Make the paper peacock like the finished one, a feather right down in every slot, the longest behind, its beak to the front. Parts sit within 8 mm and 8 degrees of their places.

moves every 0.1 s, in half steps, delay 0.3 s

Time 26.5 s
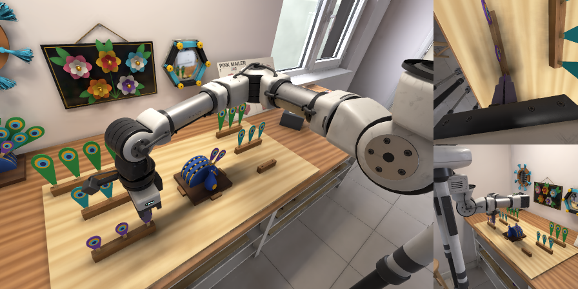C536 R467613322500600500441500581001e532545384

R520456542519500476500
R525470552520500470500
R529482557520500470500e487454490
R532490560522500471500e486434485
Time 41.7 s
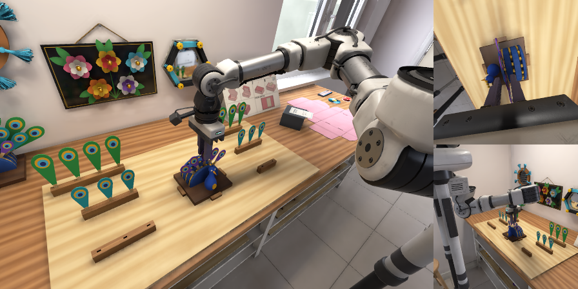C536 R501596368501600500441500581020e585520392

R564486584502500497500
R568498586503500495500
R568506586503500495500
R566512585503500495500
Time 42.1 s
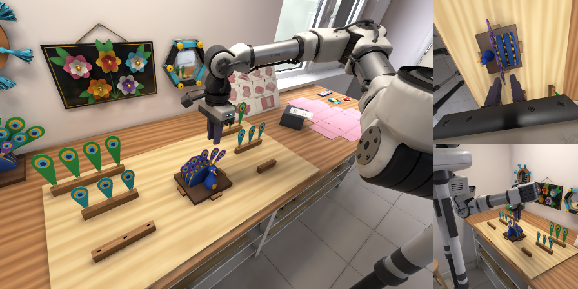C536 R512590383502600502441500581020e597516388

R566520585
R565526582504500498500
R560536575505500496500
R550544564
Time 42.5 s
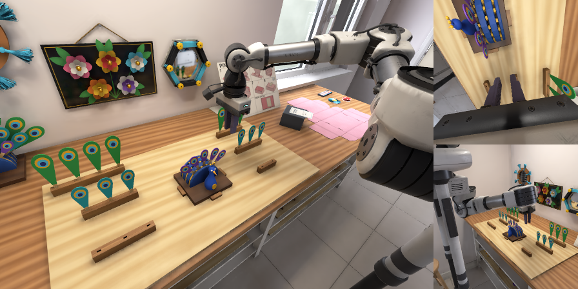C536 R526593400505600503441501581020e609518385

R531550542
R515552518
R502534504
hold
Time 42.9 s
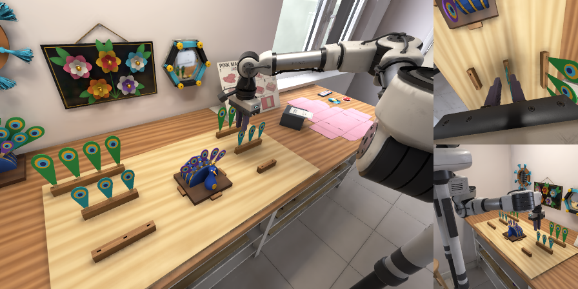C536 R535603412507600504441500581020e615523383

hold
hold
hold
R500500500501500498480
hold
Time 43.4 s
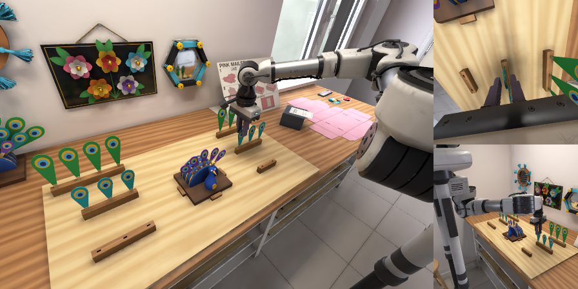C536 R535605412507600505441500581020e615525383

R500500500500500500500
hold
hold
hold
R500496500
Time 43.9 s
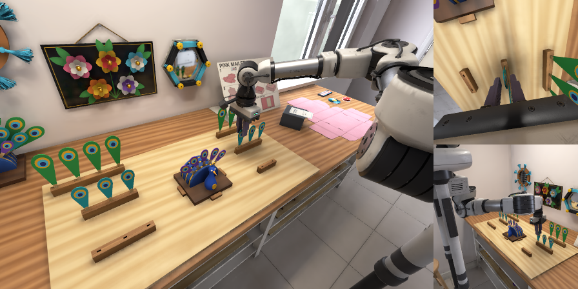C536 R535605412507600505441500581002e614525384

R500468500
R499438497499500502500
R494434490493500512500
R491450481484500523500
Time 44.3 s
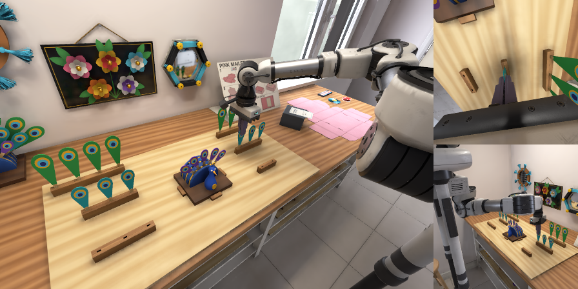C536 R535603412507600505441500581001e615523383

R489468475478500529500
R484480472477500531500
R481492468477500531500
R481500466477500531500
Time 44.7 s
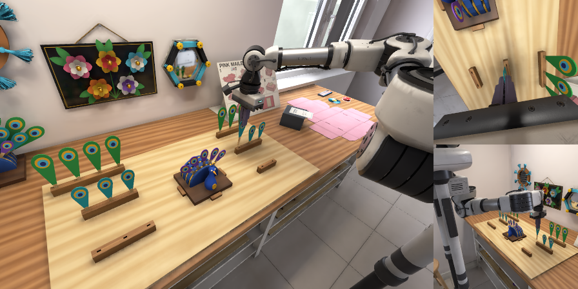C536 R534592409496600498441500581001e621523379

R479506465477500531500
R477510464477500531500
R476516463477500531500
R476520463478500529500
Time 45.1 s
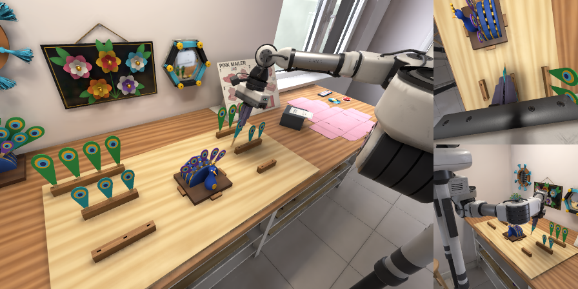C536 R530591402474595482441500581001e628534376

R478522466478500529500
R480520470479500527500
R486518476484500523500
R490514482488500516500
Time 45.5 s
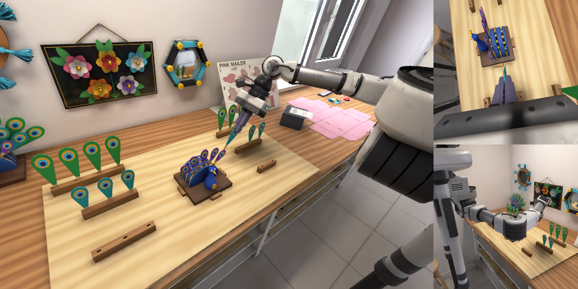C536 R525594394455583467441500581001e632549372

R493508491492500509500
R498504499498500503500
hold
hold
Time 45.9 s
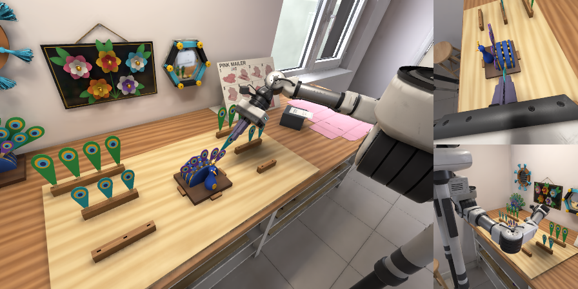C536 R522598390443571458441500581001e633559369

hold
hold
R489512491
R477524484
R473528482
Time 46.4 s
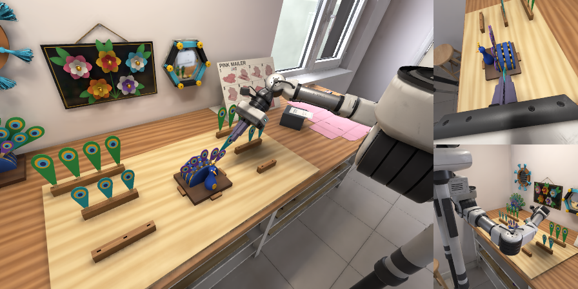C536 R522598390442571459441500581001e634559369

R477522484
R487514490
hold
hold
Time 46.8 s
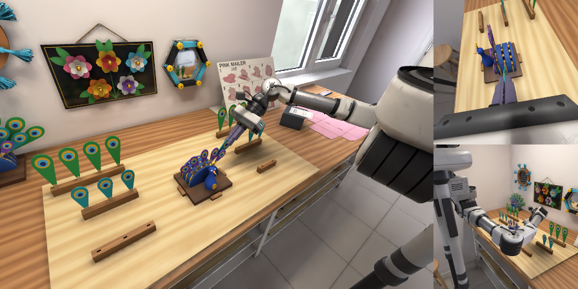C536 R518602387442571459441500581001e631562370

R497504498500500500519
hold
hold
hold
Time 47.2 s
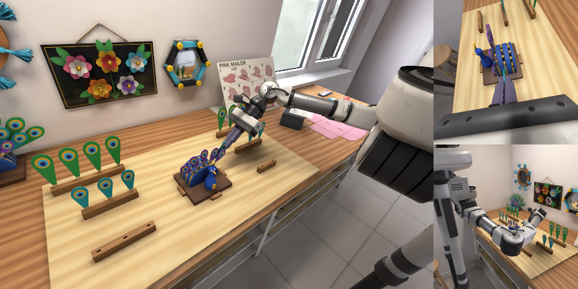C536 R517603386442570459442500581001e631562370

hold
hold
R512490507501500498500
R527474521502500497500
